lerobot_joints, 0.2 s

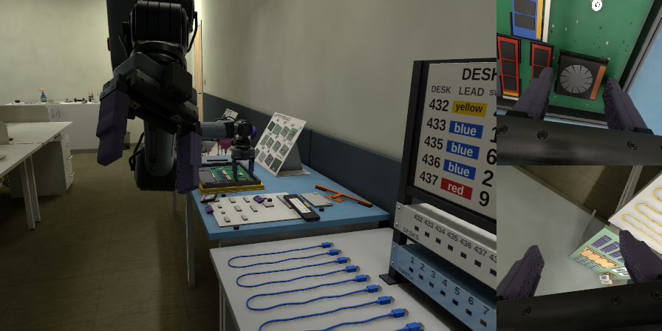R joints -6 6 94 134 4 -98 -44, -13 -706 389, -10 -67 -74, 75 43 -49, 94. L joints -2 -2 29 94 -26 -92 -92, 385 393 48, 0 0 -100, 100 3 0, 63. Torso joints 624. Base. Camera -19 -1100 490, 27 93 -25, 96 -27 1
{"right_j1.pos": -5.9, "right_j2.pos": 6.1, "right_j3.pos": 93.5, "right_j4.pos": 134.1, "right_j5.pos": 4.0, "right_j6.pos": -98.4, "right_j7.pos": -43.6, "right_grip.pos": 100, "left_j1.pos": -1.5, "left_j2.pos": -1.9, "left_j3.pos": 29.2, "left_j4.pos": 93.9, "left_j5.pos": -25.8, "left_j6.pos": -91.8, "left_j7.pos": -91.7, "left_grip.pos": 67, "t1.pos": 624.1, "forward.pos": 0.0, "left.pos": 0.0, "turn_left.pos": 0.0}

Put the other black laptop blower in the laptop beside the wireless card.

{"right_j1.pos": -5.8, "right_j2.pos": 6.1, "right_j3.pos": 93.6, "right_j4.pos": 134.1, "right_j5.pos": 4.0, "right_j6.pos": -98.4, "right_j7.pos": -43.6, "right_grip.pos": 100, "left_j1.pos": -4.0, "left_j2.pos": -4.5, "left_j3.pos": 28.6, "left_j4.pos": 100.6, "left_j5.pos": -21.8, "left_j6.pos": -95.1, "left_j7.pos": -84.9, "left_grip.pos": 72, "t1.pos": 624.1, "forward.pos": 0.0, "left.pos": 0.1, "turn_left.pos": 0.0}
